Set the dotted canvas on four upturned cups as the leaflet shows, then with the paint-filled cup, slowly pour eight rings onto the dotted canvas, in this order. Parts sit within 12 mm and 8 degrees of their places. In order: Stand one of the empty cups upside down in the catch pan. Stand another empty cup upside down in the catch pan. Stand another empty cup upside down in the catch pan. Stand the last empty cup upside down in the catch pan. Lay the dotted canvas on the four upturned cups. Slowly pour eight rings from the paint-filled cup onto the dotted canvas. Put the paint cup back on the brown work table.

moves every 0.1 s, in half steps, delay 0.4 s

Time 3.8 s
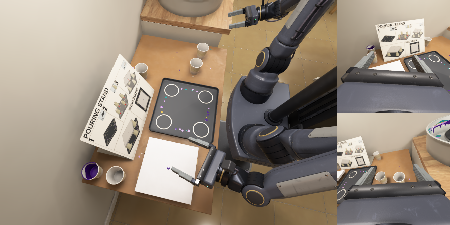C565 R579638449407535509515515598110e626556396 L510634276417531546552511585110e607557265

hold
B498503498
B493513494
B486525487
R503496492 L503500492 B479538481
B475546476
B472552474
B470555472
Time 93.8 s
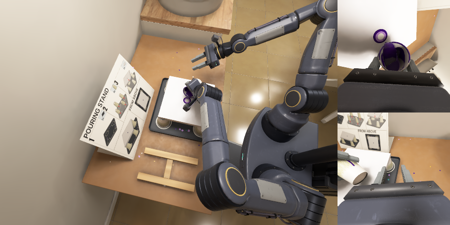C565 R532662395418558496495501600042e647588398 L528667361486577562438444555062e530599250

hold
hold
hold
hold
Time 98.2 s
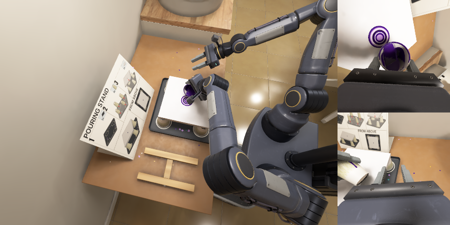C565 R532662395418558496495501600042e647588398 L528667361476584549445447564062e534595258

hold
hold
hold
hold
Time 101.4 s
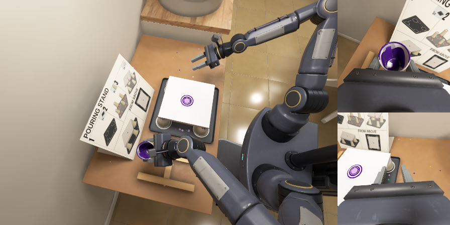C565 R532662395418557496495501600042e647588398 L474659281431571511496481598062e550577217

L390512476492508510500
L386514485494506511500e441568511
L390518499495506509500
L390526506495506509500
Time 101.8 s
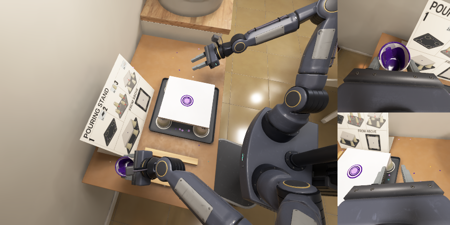C565 R532662395418558496496501600042e647588398 L454660267426566511505489599062e546581213

L401542510495506507500
L416562511495504507500
L438582512495504507500
L461596516
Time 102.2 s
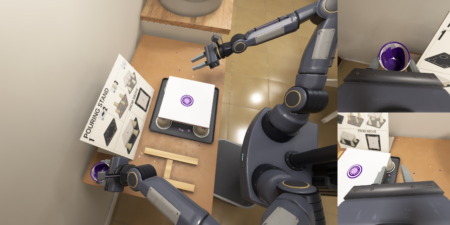C565 R531662395418558496496501600042e647588398 L431664263422562512510495599062e535594216

L481590512499502504500
L495572509
L501550504
L503532503
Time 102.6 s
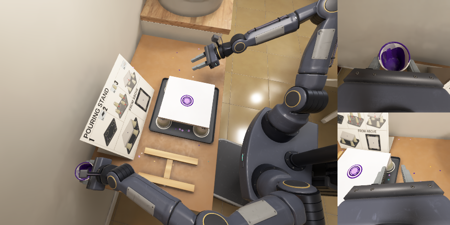C565 R531662395418558496496501600042e647588398 L413676265420559512514499599062e524613223

L504514501
hold
hold
hold
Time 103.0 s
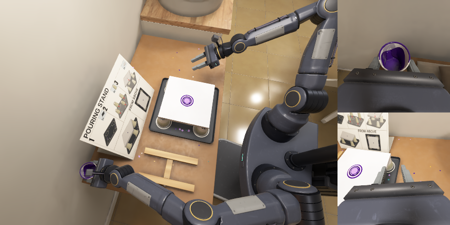C565 R531662395418558496495501600042e647588398 L410692267419557512515500599062e520624227

hold
hold
hold
hold
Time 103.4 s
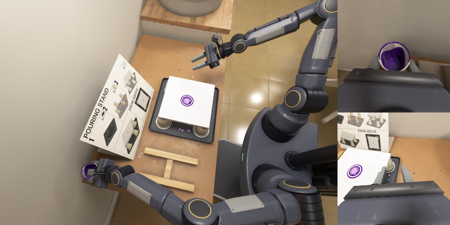C565 R532662395418558496495501600042e647588398 L410694267419557512515500599062e520625228

L504502499500500500530
hold
hold
L502502501
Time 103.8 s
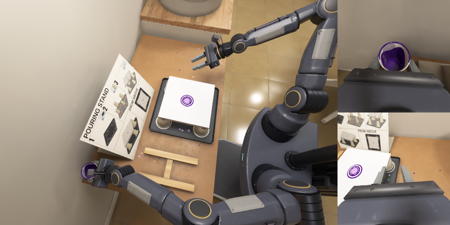C565 R531662395418558496495501600042e647588398 L410694267419557512515500599062e520625228

hold
hold
hold
hold
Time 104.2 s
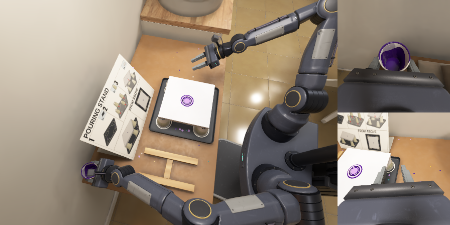C565 R531662395418558496495501600042e647588398 L410694267419557512515500599062e520625228

L507494498
L514486496
L525470494
L539450492
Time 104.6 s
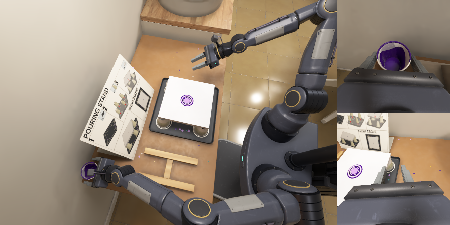C565 R531662395418558496495501600042e647588398 L410694267419557512515500599092e520625228

L549430492
L550416490
L545408493
L538414494
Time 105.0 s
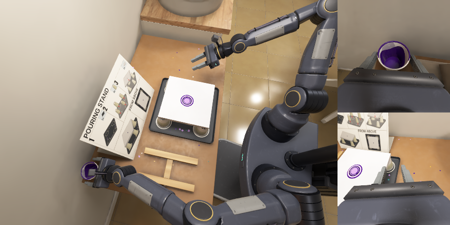C565 R531662395418558496495501600042e647588398 L412692267419557512515500599092e521621226

L529432497
L518454498
L510474497
hold
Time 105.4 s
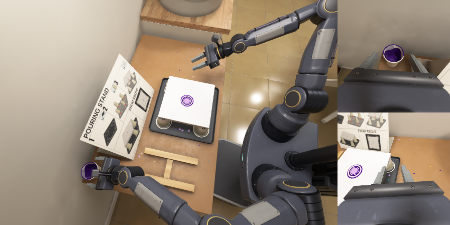C565 R532662395418558496495501600042e647588398 L421675265419557512515500599092e527605220

hold
hold
hold
hold
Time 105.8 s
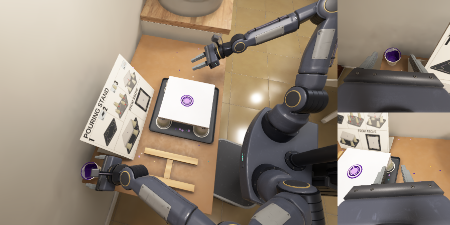C565 R531662395418558496495501600042e647588398 L425665264419557512515500599092e532597218

L504498501
hold
hold
hold
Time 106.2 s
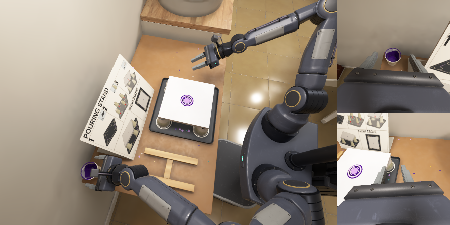C565 R531662395418558496495501600042e647588398 L425665264419557512515500599092e532597218

hold
hold
hold
hold
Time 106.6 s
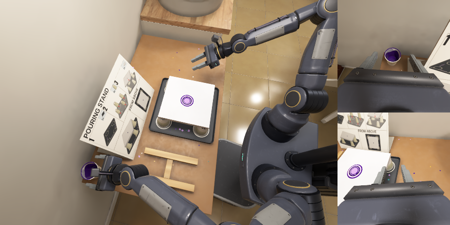C565 R531662395418558496495501600042e647588398 L426665265419557512515500599092e532597218

hold
hold
hold
hold
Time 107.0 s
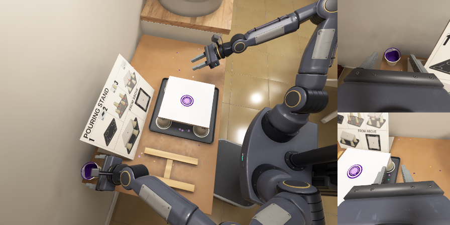C565 R531662395418558496495501600042e647588398 L426665265419557512515500599092e532597218

hold
hold
hold
hold
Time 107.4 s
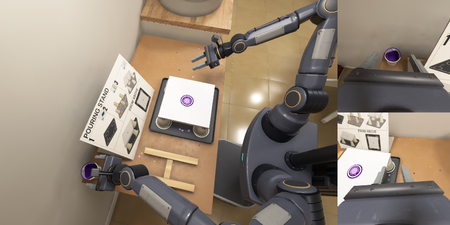C565 R531662395418558496495501600042e647588398 L426665265419557512515500599092e532597218

hold
hold
hold
hold
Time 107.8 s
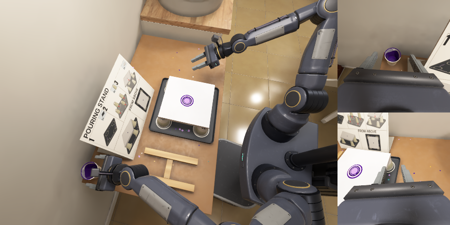C565 R531662395418558496495501600042e647588398 L426665265419557512515500599092e532597218

done
